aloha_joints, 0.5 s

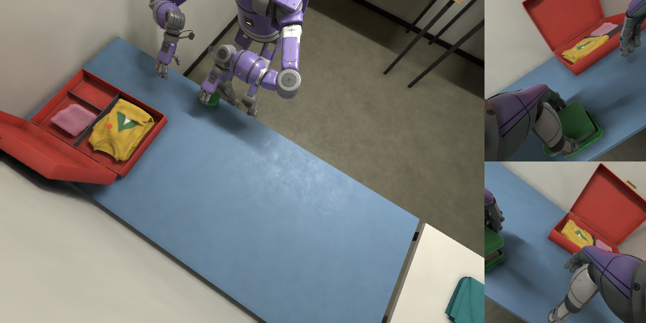R joints 57 46 -30 138 32 -100 52, 444 -180 893, 0 0 -100, 100 -2 0, 85, tips 15 -3 125, 21 96 125, 4 97 126, -13 97 122. L joints 105 35 -93 130 35 -87 95, 444 26 864, 0 -7 -100, -100 5 -1, 61, tips 15 -9 124, 22 -85 125, 4 -85 125, -13 -85 121. Torso joints 381. Base. Camera 990 457 1899, -31 -11 -94, -52 85 8
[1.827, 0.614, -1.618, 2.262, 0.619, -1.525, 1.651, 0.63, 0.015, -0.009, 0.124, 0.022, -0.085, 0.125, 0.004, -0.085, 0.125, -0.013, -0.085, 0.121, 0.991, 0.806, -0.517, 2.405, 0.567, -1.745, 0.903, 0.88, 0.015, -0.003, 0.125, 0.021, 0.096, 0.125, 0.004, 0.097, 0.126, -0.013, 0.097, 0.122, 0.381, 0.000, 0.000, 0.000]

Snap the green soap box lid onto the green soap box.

[1.799, 0.571, -1.633, 2.229, 0.584, -1.527, 1.667, 0.47, 0.015, -0.028, 0.122, 0.022, -0.075, 0.125, 0.004, -0.079, 0.124, -0.013, -0.083, 0.121, 0.987, 0.806, -0.518, 2.404, 0.564, -1.742, 0.903, 0.88, 0.015, -0.003, 0.125, 0.021, 0.097, 0.125, 0.004, 0.097, 0.126, -0.013, 0.097, 0.122, 0.382, 0.000, 0.000, 0.000]
